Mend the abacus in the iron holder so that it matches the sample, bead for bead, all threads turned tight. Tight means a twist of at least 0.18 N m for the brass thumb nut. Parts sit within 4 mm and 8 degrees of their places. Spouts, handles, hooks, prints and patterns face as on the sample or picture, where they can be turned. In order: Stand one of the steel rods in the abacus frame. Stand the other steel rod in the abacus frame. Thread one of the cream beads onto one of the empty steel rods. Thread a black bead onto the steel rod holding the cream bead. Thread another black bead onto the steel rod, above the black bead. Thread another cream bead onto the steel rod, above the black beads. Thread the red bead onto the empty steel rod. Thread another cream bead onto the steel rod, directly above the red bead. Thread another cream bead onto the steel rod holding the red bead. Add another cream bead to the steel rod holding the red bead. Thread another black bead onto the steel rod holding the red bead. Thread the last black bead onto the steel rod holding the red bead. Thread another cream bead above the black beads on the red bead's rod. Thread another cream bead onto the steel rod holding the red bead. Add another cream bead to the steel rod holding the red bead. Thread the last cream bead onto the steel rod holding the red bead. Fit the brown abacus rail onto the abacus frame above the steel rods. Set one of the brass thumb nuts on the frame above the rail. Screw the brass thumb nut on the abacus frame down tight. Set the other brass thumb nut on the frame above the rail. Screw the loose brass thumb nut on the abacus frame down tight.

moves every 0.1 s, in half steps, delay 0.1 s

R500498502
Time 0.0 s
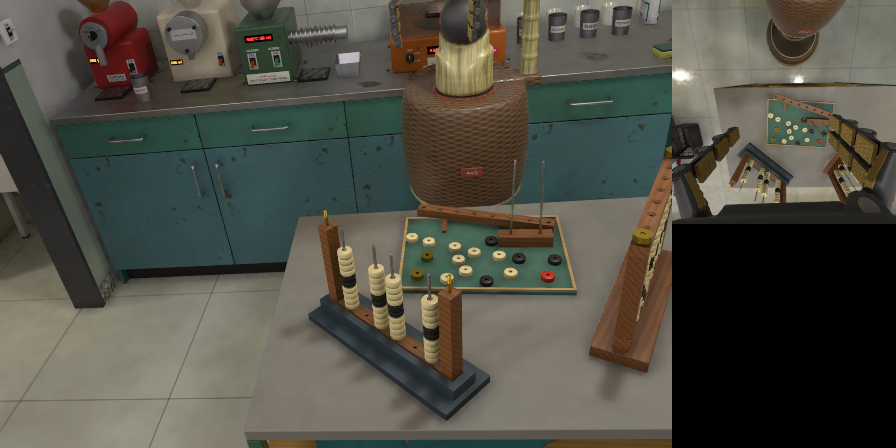C533 R540592547499600499600501495131e569503646

R500494502
R500484504e499488494
R500470504e499474494
R500456504e499462494
R500448502e499458494
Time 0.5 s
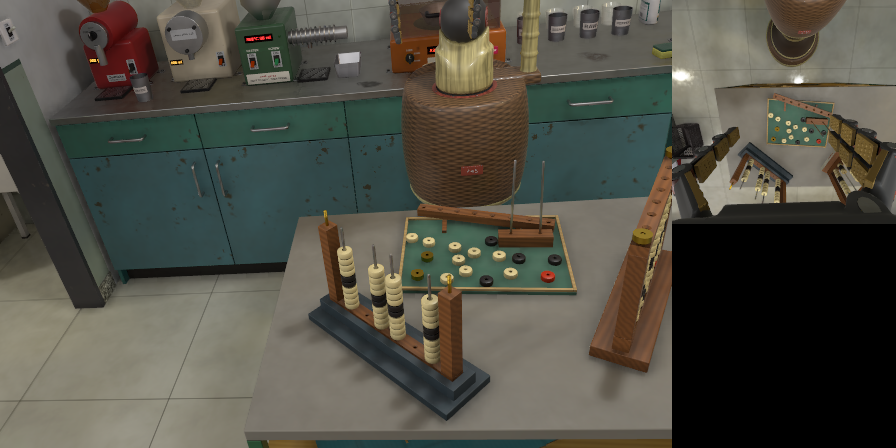C533 R540589547499600500600501495131e569501647

R498442502e499456494
R498448502e499456494
R500454502e499458494
R500456502e499458494
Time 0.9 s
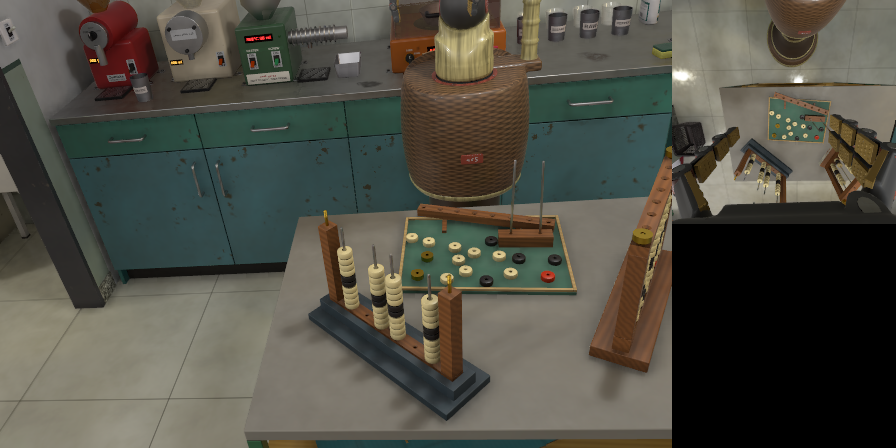C533 R540579547499600499600501495131e569492647

R500454502e499458494
R500454504e499458494
R500458504e499458494
R498456504e499458494
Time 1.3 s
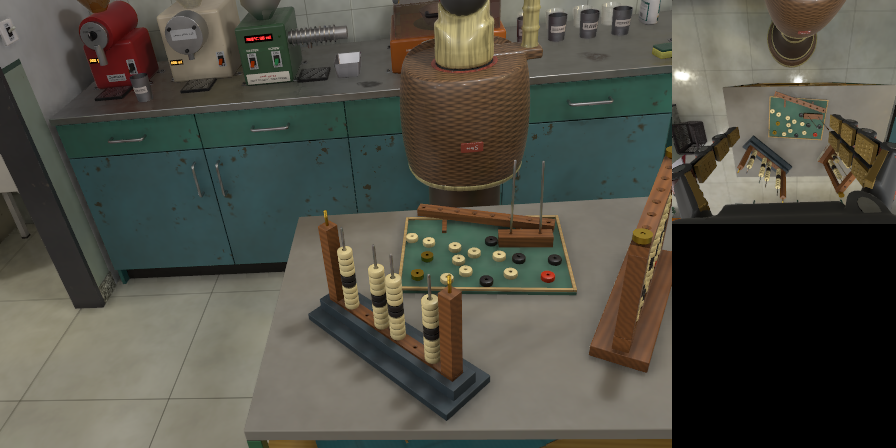C533 R540569547499600500600501495131e569481647

R498454502e499458492
R500454502e499458492
R500454502e499458494
R500456502e499458494
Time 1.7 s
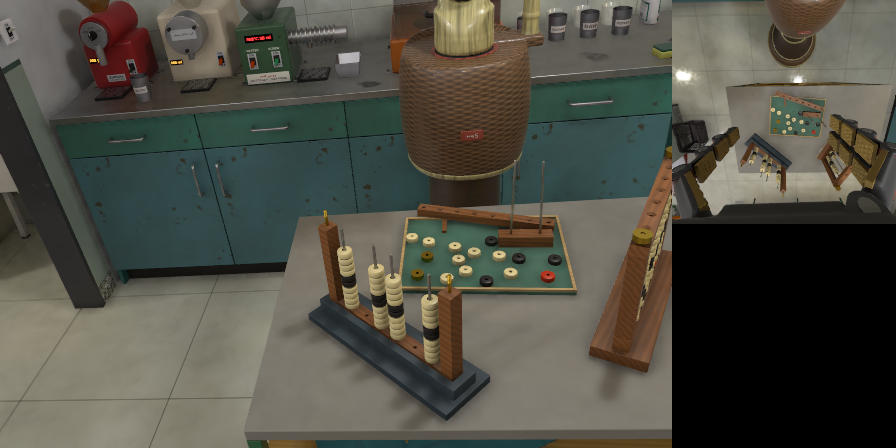C533 R540560547499600500600501495131e569472647

R500458504e499458494
R500466504e497458492
R500478504e497472492
hold
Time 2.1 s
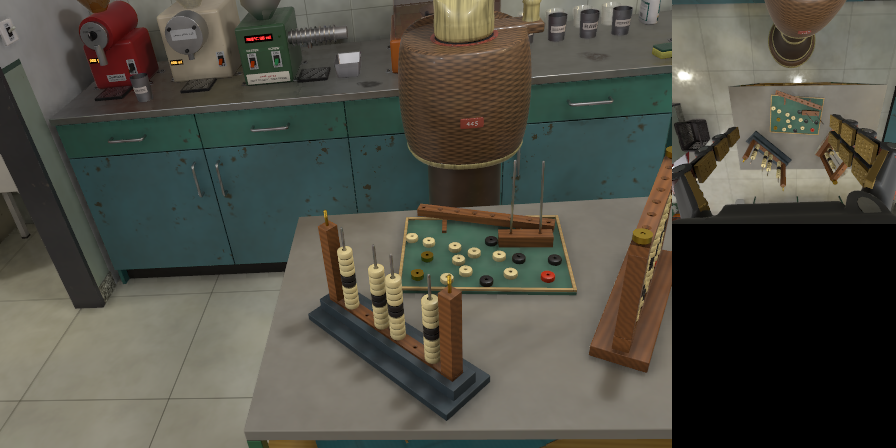C533 R540552547499600499600501495131e569463647

hold
hold
hold
hold
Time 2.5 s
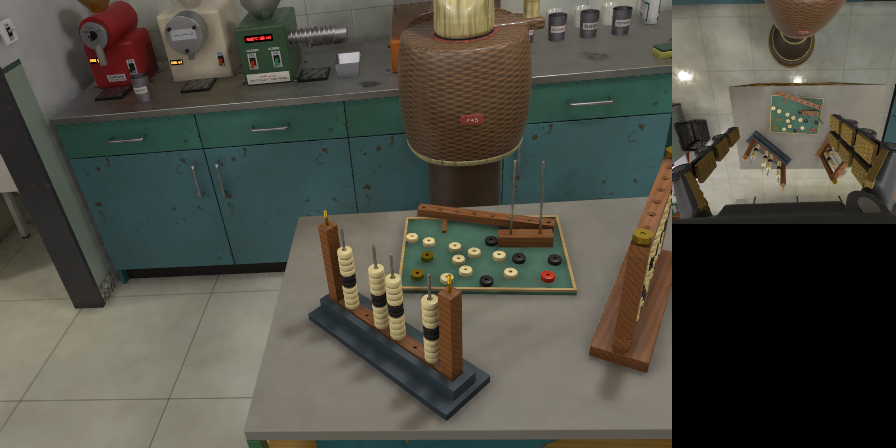C533 R540552547499600500600501495131e569464647

B504497500
B511491500
B519484500
B526477500
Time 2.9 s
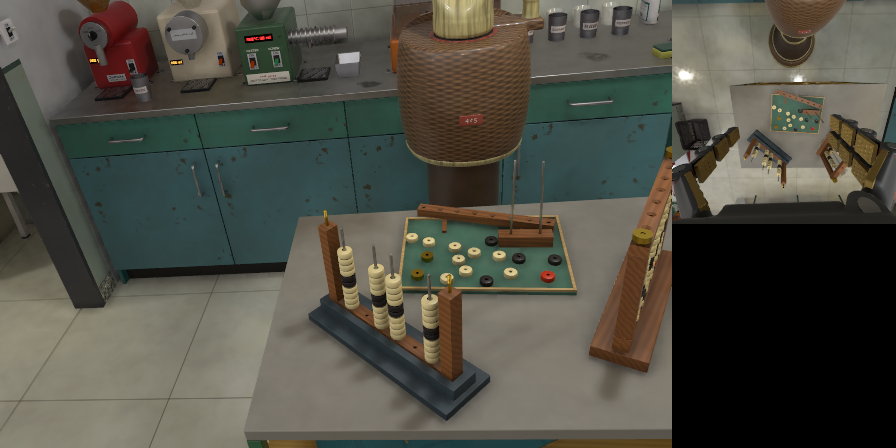C533 R538552544499600499600501495131e566464642

B532472500
B536469500
B538468500
R503496506 B538468500
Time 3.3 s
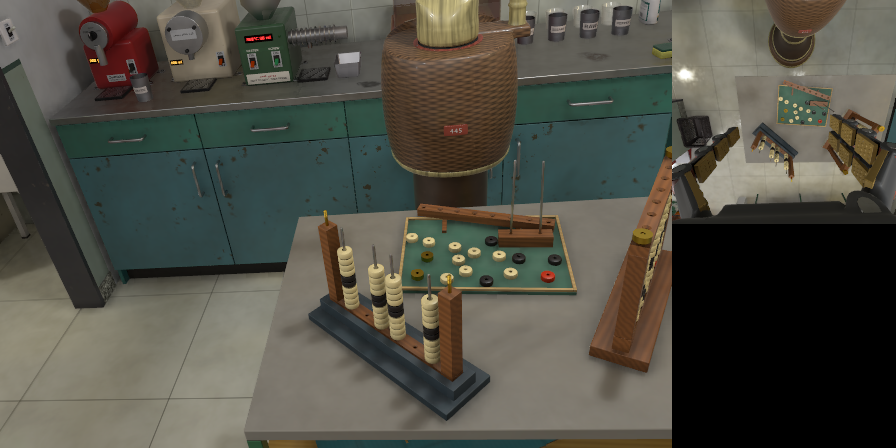C533 R523552529500600500600500495131e553464628

B536470500
B531474500
B525479500
B517485500
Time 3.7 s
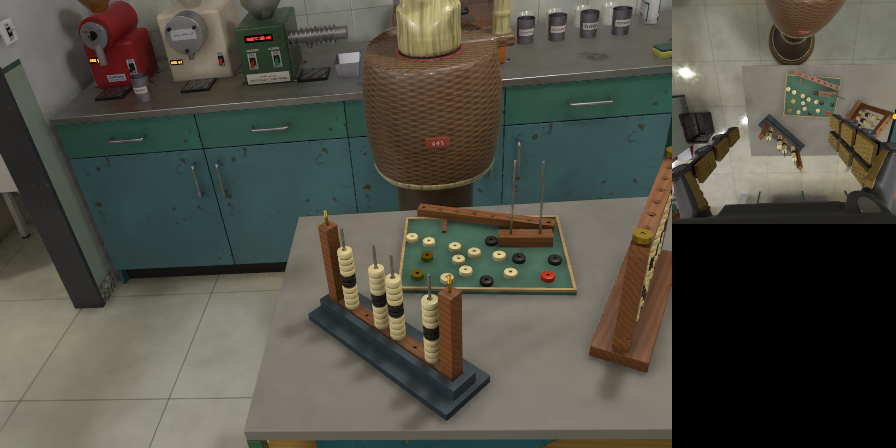C533 R511553516500600500600500495131e541463617

B509493500
hold
hold
R504496502
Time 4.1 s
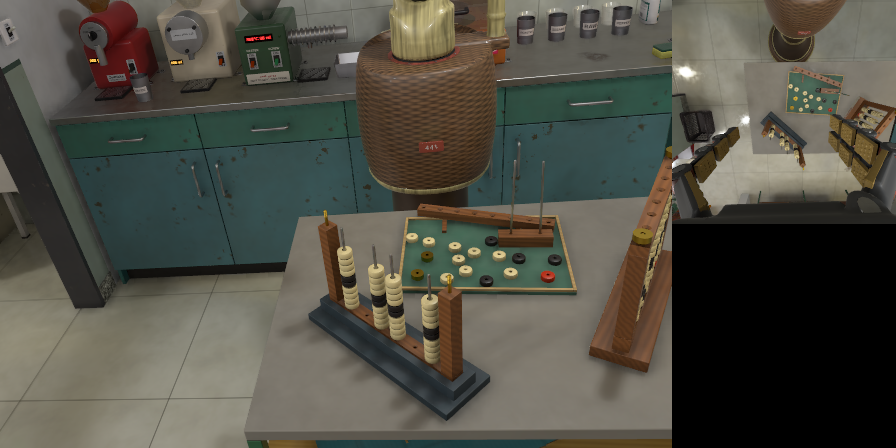C533 R510552515499600499600501495131e539463615

hold
hold
hold
hold
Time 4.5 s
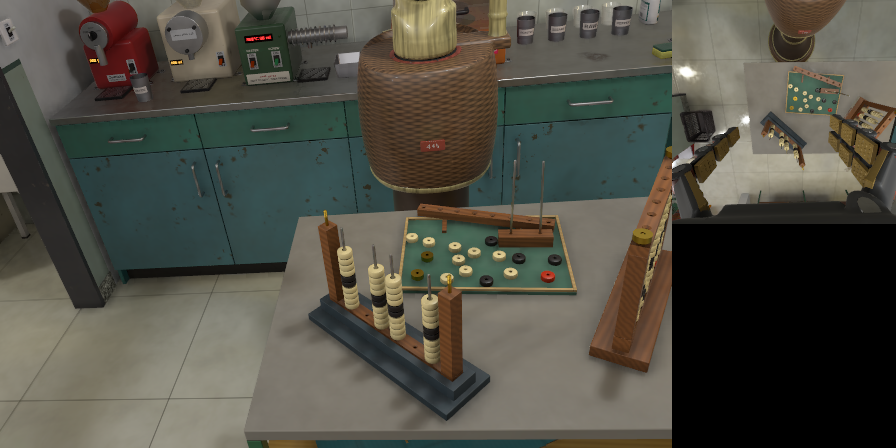C533 R510552514499600500600501495131e539464614

hold
hold
hold
R518520502500506500460
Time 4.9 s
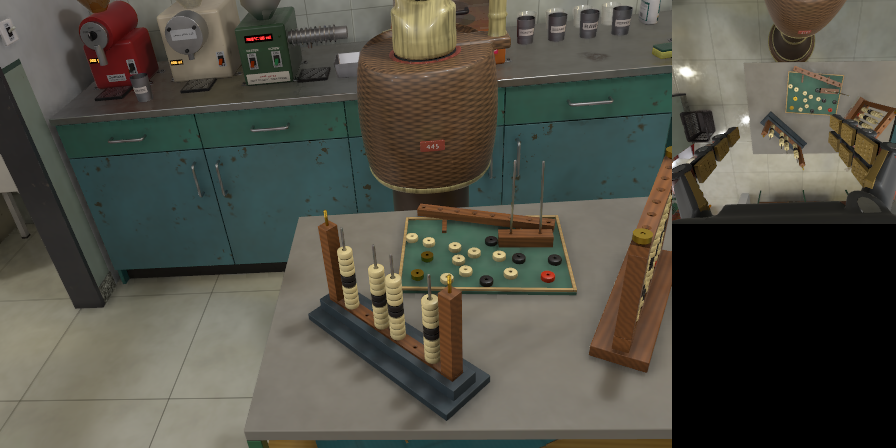C533 R510552515499600499600501495131e539463614

R536544501500512500460
R554566501500518500460
R564574502500522500500
R570580502500524500460
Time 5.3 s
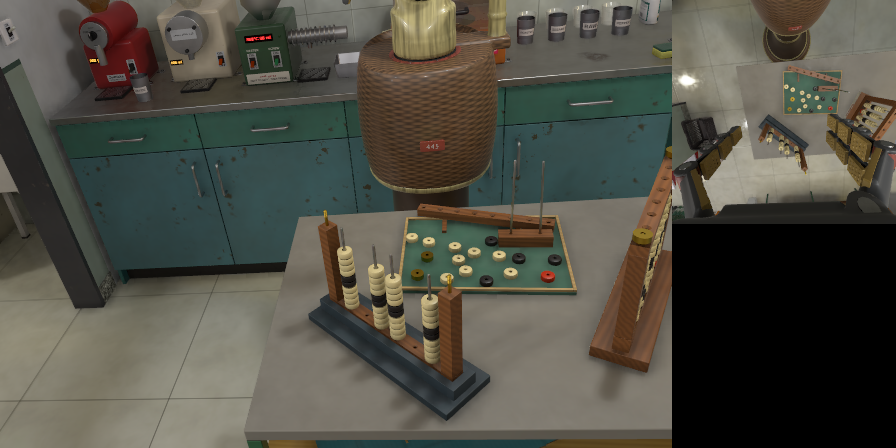C533 R520565514499600500599501483118e540464612

R568580502498522500460
R566580502498522498460
R566580502498524498460
R566582502500524498460
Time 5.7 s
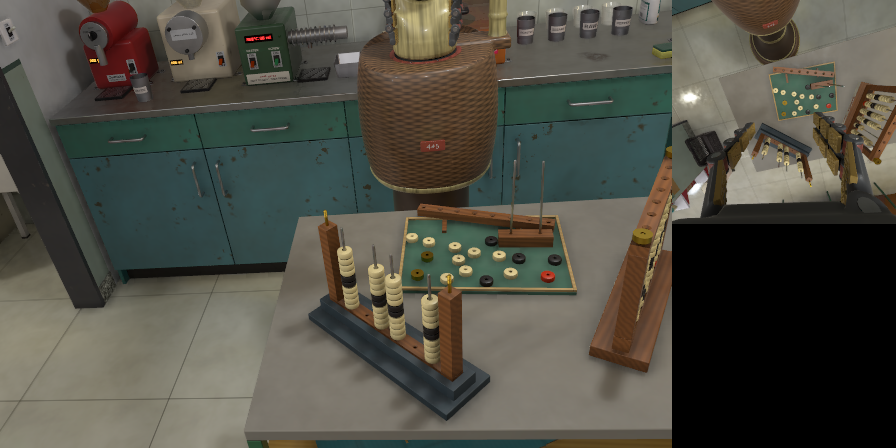C533 R533580513499600500595501469091e541465609

R566582502500522498460
R566582502498522498460
R566580502498524498467
R566578502498524498500
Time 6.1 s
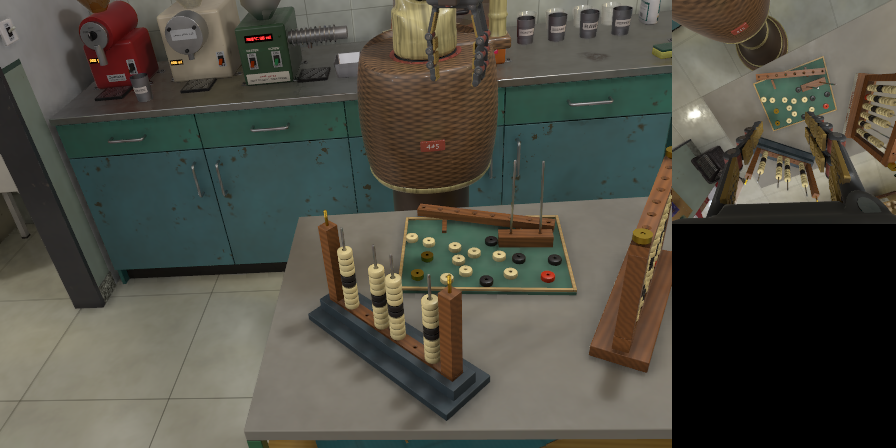C533 R547598513499600500588501453063e544468600

R566582502498522498500
R566582500498522498500
R564580502500524498500
R560572501500522498500
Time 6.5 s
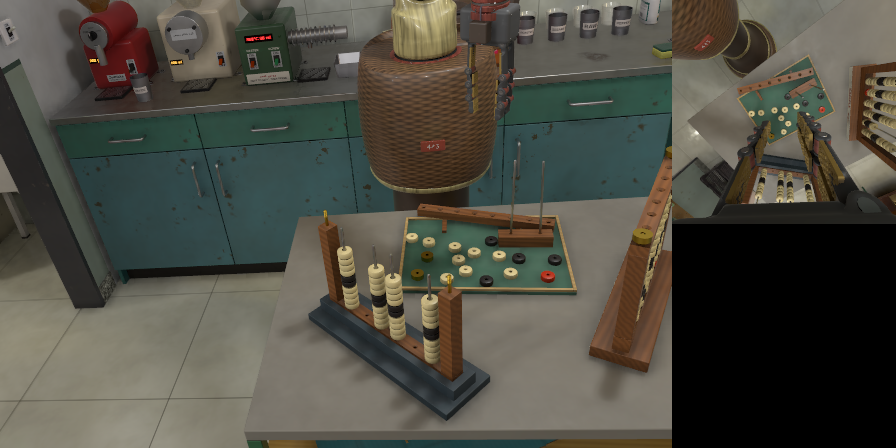C533 R561615512499600500579501439043e549473589

R552564501498518498500
R538548501498514498500
R526532502498510498500
R512512501
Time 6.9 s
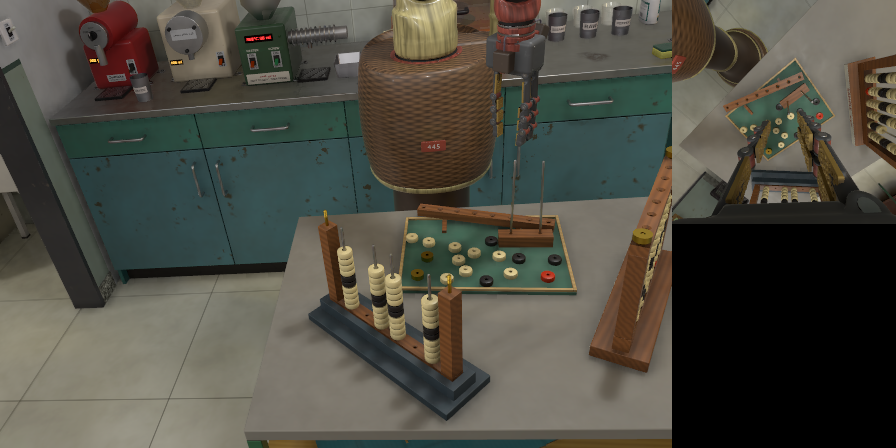C533 R572628512500600501571501430043e555479579

R502502502498502500500
hold
hold
R498498502
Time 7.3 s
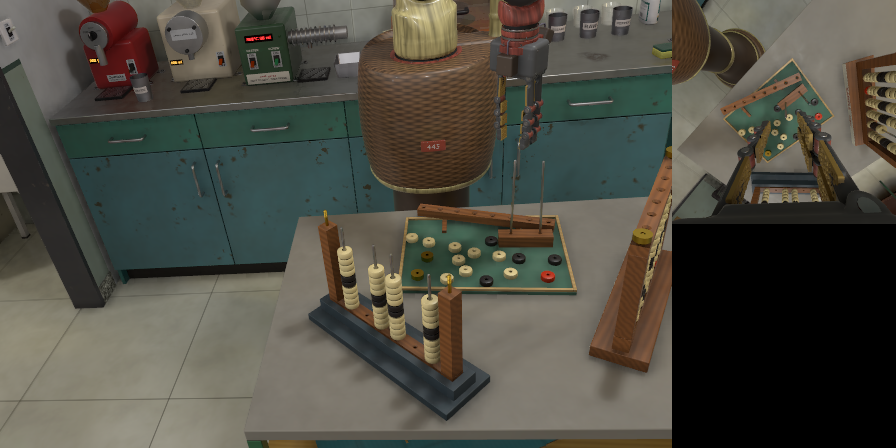C533 R573629512500600500570500429043e556480578

hold
hold
R496494504
hold
hold
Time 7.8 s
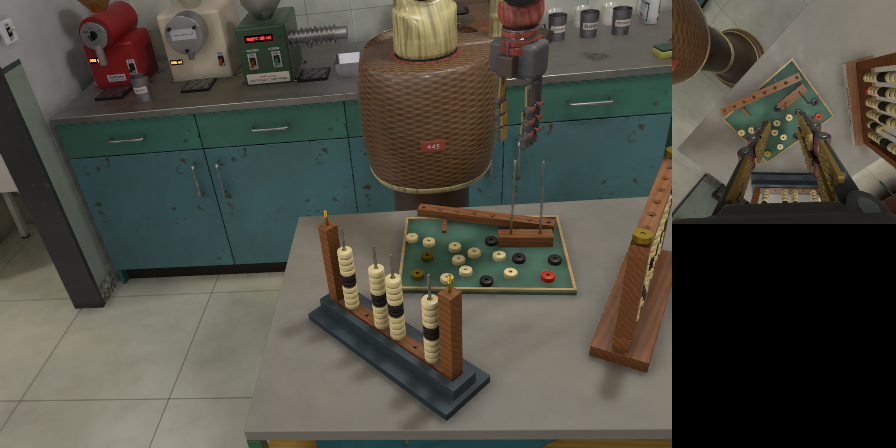C533 R573629512500600500570500429043e556480578

hold
hold
R498518498498500500478
R497540492496500502500
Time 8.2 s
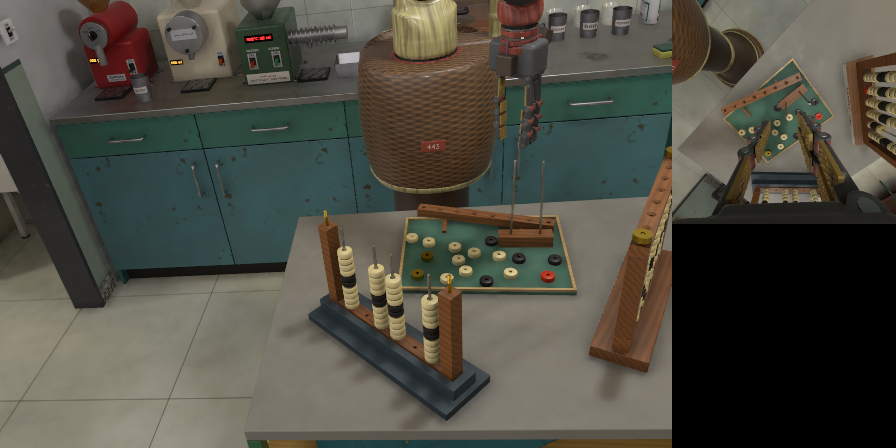C533 R573630511500600499570500429043e556480578

R497548492
R497540492498500502500
R496534500
R498530504498500500500
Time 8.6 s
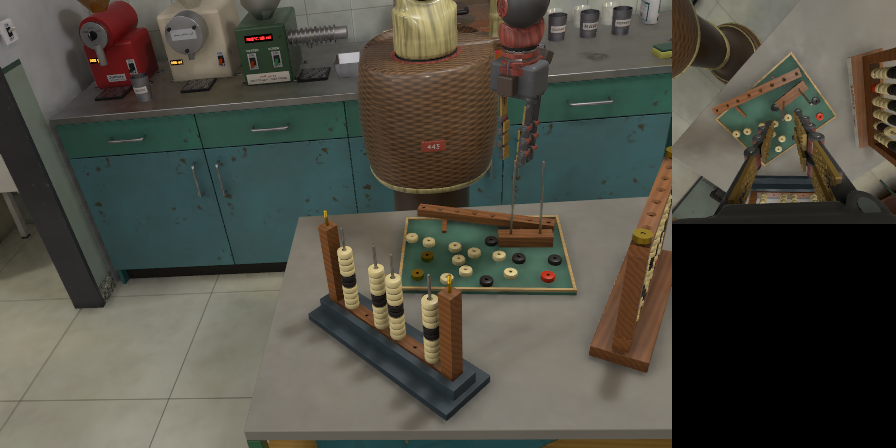C533 R572640509498600498570500429023e558486571

R498526504
R498524504
R498514502
hold
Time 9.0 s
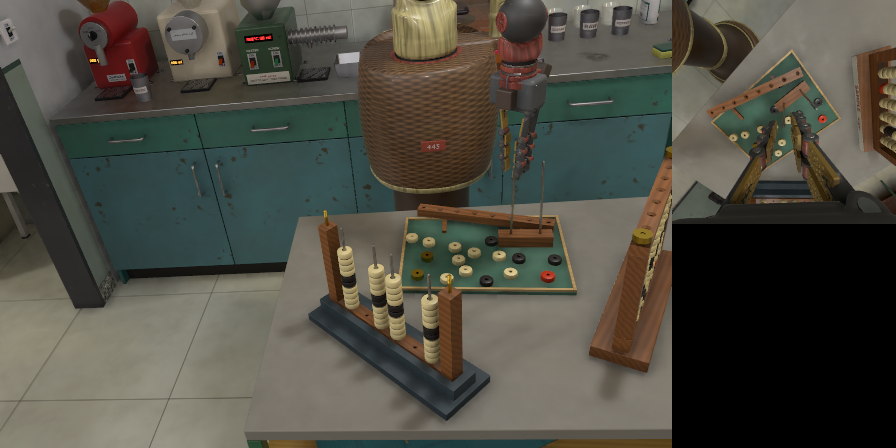C533 R572645510498600498570500429021e559488568

hold
R498496504498500500478
hold
R498496502500500500500
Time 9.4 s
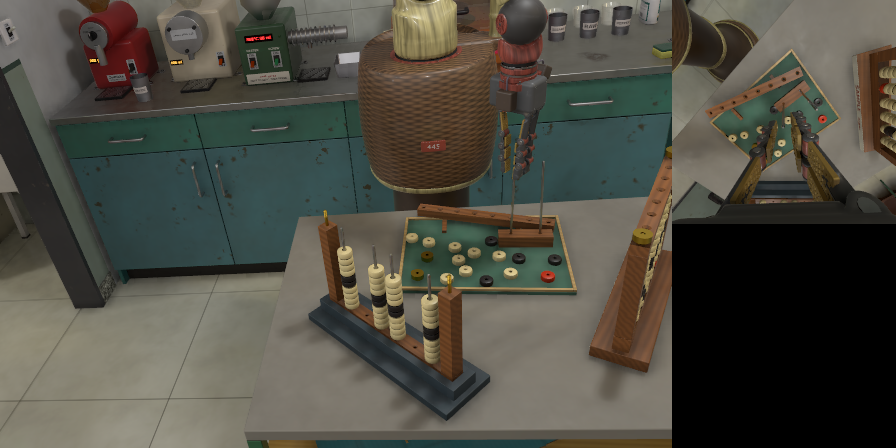C533 R572646510498600497570499429021e559488568

hold
R498498502
hold
hold
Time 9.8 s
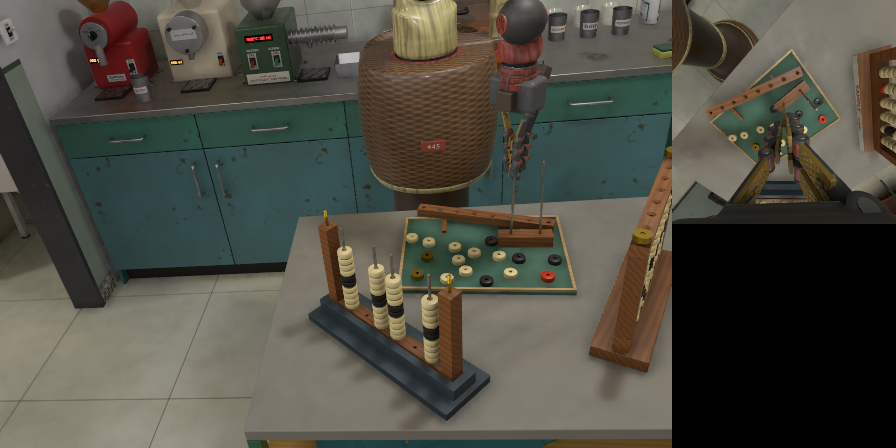C533 R572646510498600497570499429004e559488568

hold
hold
hold
R494492497502500498500
R492484495504500496500
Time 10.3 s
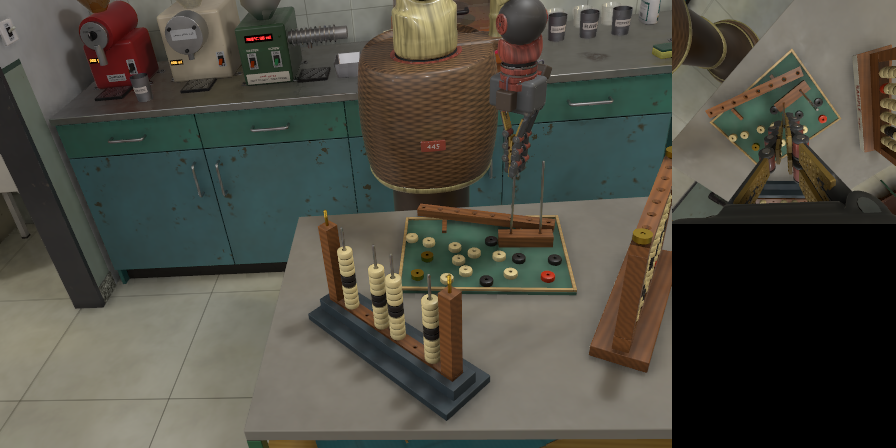C533 R572646510498600498570499429003e559488567

R492472495
R496464500
R498462504500500498500
R500466504
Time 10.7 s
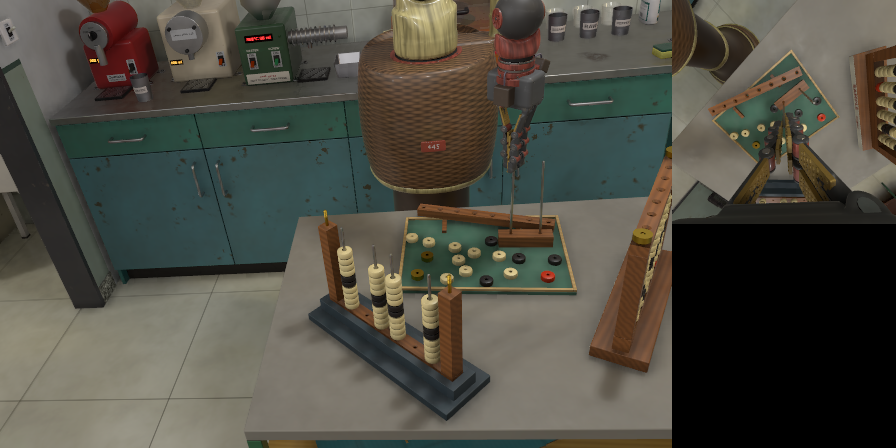C533 R571641508500600499570500429003e557486569

R500478502
hold
hold
hold
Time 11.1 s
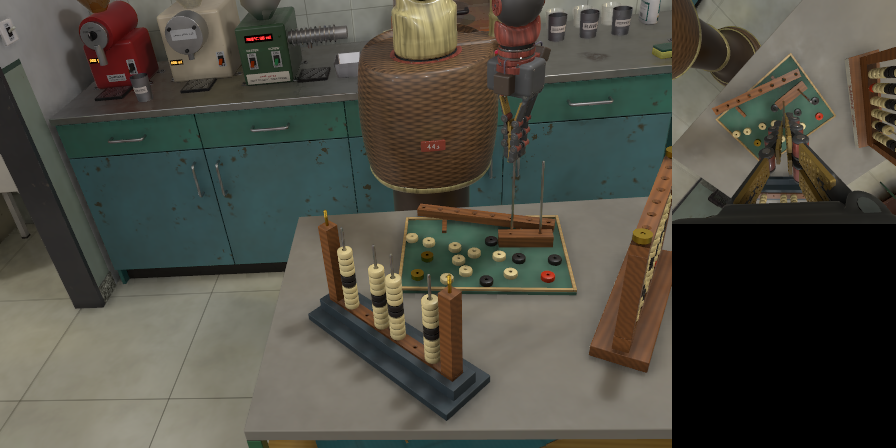C533 R572637509501600500570499429003e556484572

R489474489
R476452472
R459456444500502500500
R445480421
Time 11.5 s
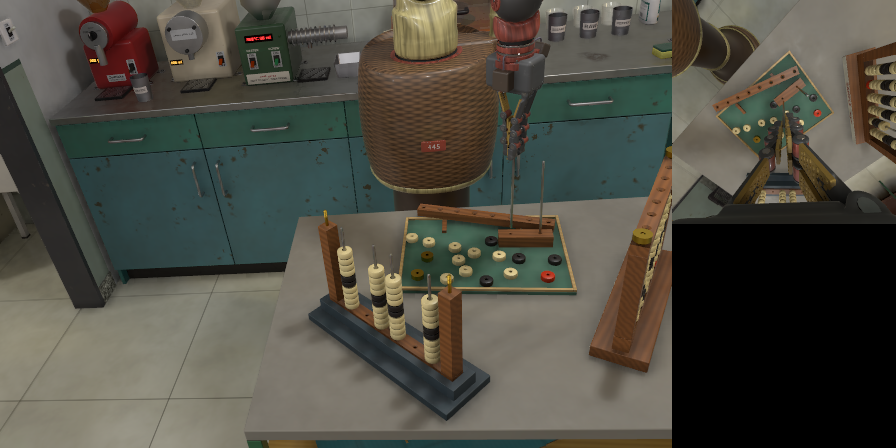C533 R569631505501600499570499429003e554483572

R438496406
R438498402498502500500
R438496406498502502500
R438494412498502502500
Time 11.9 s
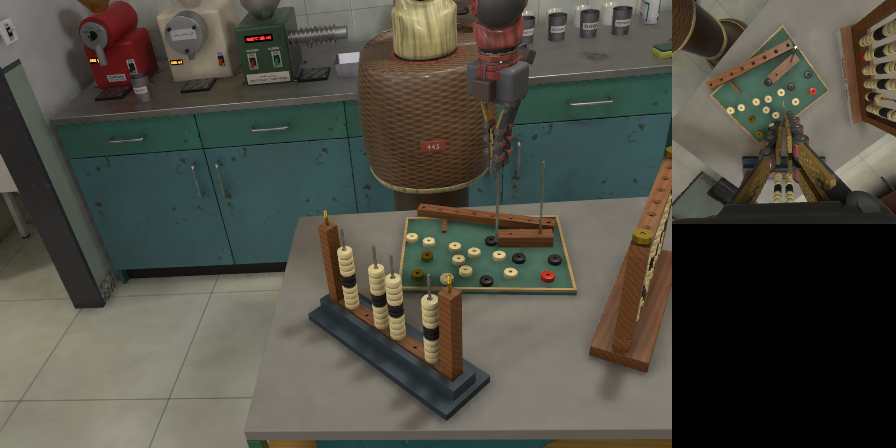C533 R556631485501600501569500427003e548490560

R438492412
R438494410498502500500
R438494406
R438496406498502502500
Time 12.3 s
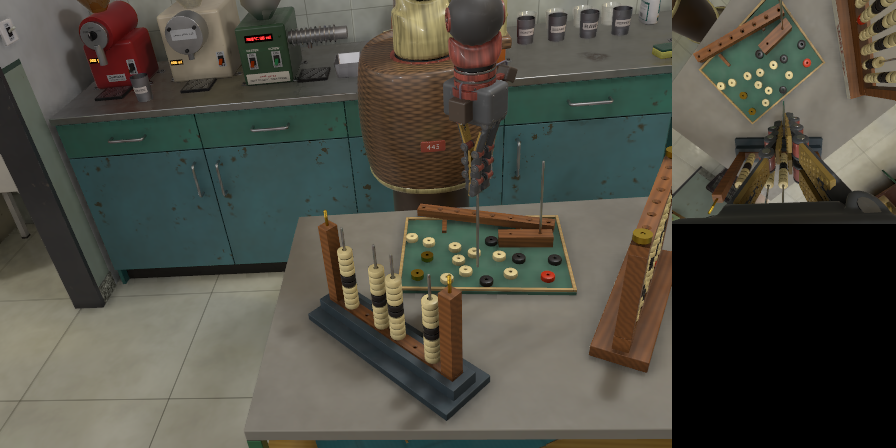C533 R544630468501600501568500427003e544496552

R436496408498502502500
R436496410498502500500
R431494414498502500500
R427494417
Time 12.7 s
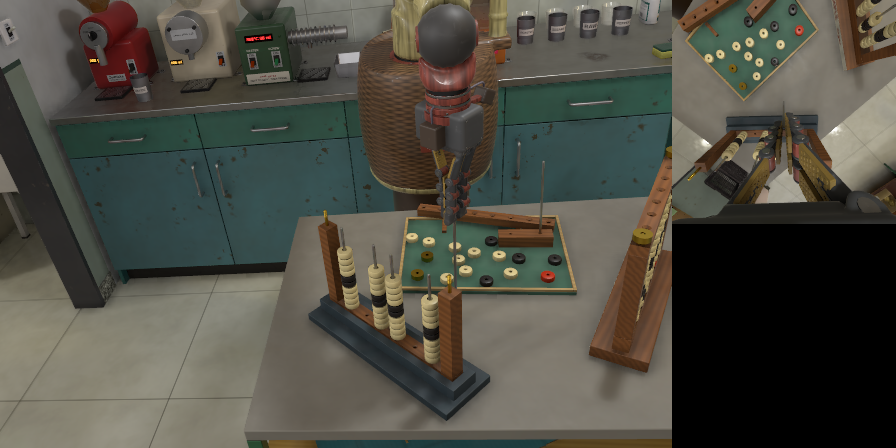C533 R531630449501600501567500426003e537508540

R428496425
R433498436
R450496453
R464496471
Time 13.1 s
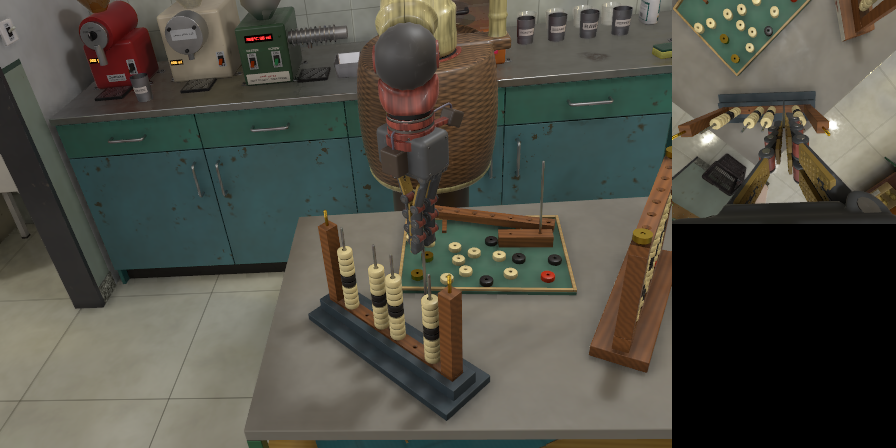C533 R516630433501600501567500425003e530522531

R483494488
R496496500
hold
hold
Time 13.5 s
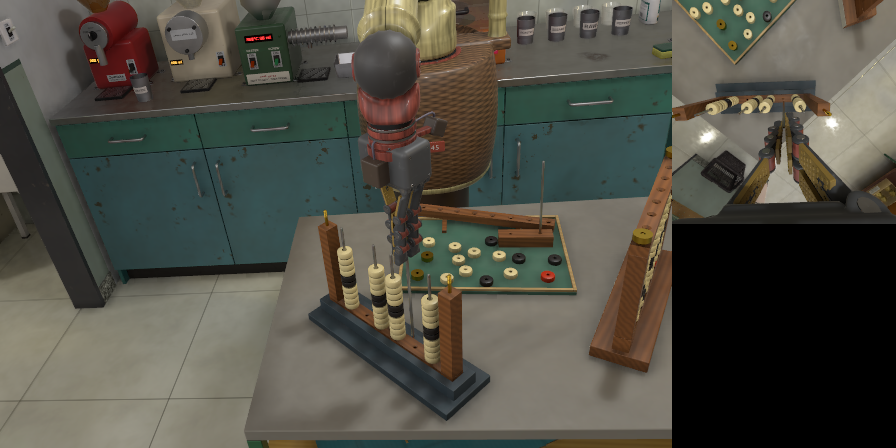C533 R511630428500600500567500425003e527526528

hold
hold
hold
R501496506
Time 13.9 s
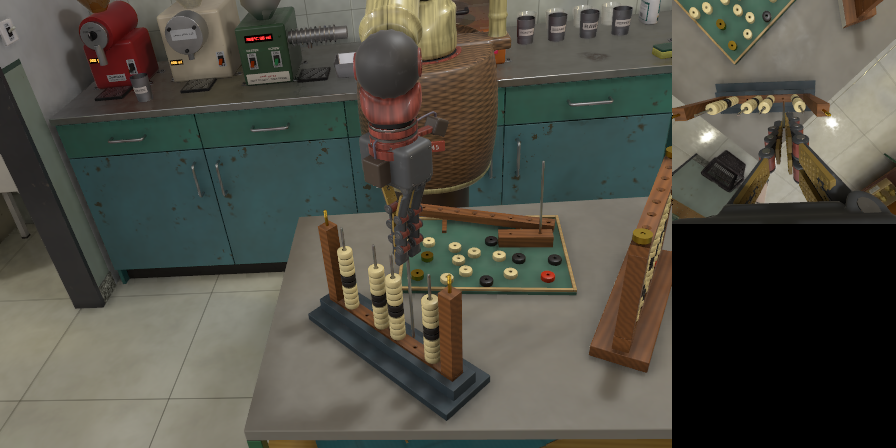C533 R511630428500600500567500425003e527527528

hold
hold
hold
R500496502
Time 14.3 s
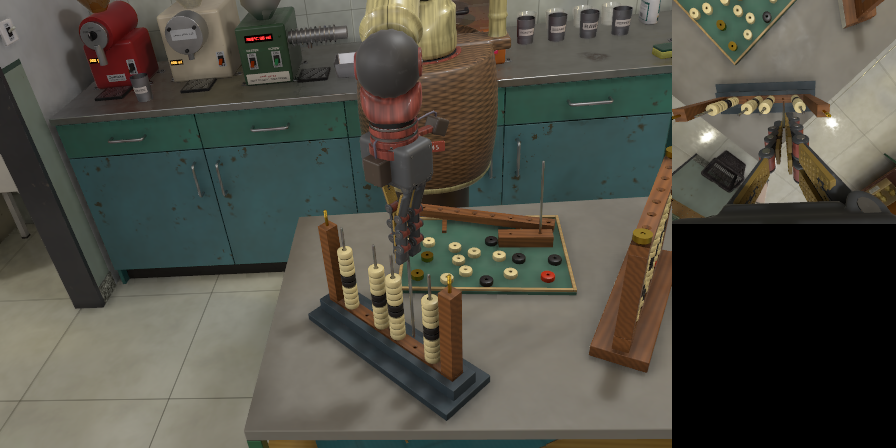C533 R512630429500600500567500425003e527526528

R501502506
R503514512
R503522514498500502500
R501522510
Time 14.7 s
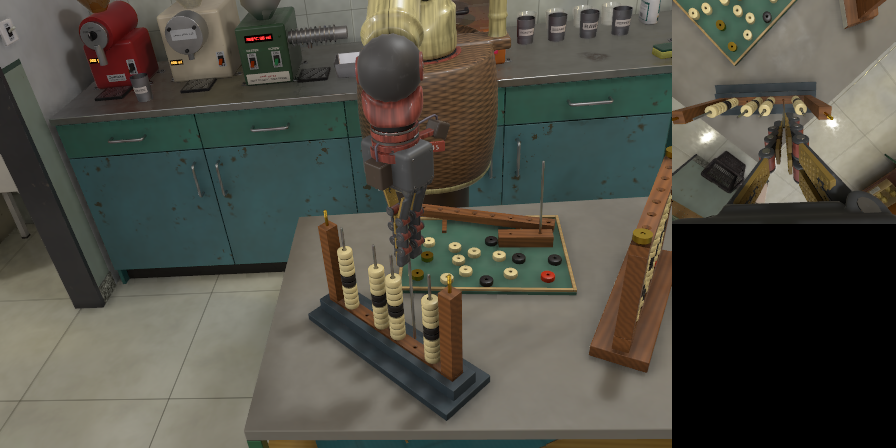C533 R512633430500600500567500425003e528526529

R501514506
hold
R500500502
hold
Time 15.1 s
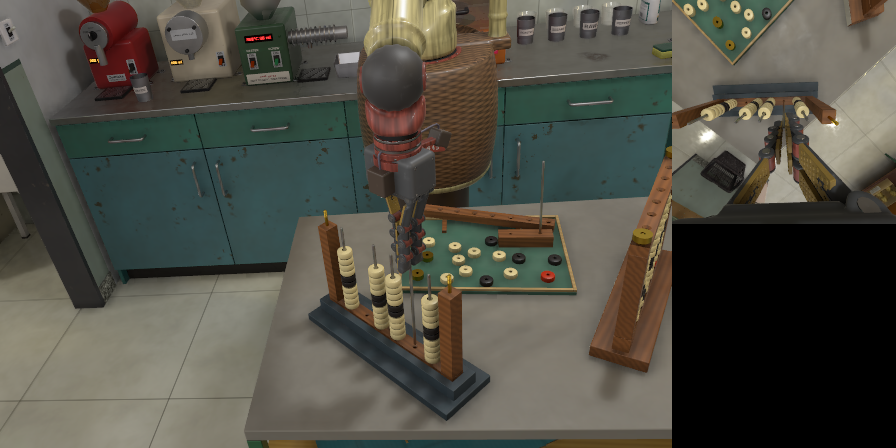C533 R512635430499600499567500425003e528527528

hold
R500498504
R500502504
R500506504
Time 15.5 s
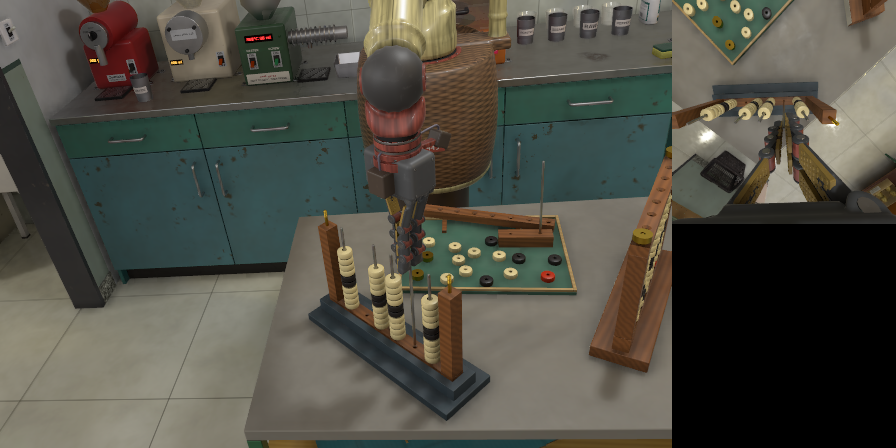C533 R512636430499600499567500425003e528527528

R500508502
R500508502
R500508504
R500506504
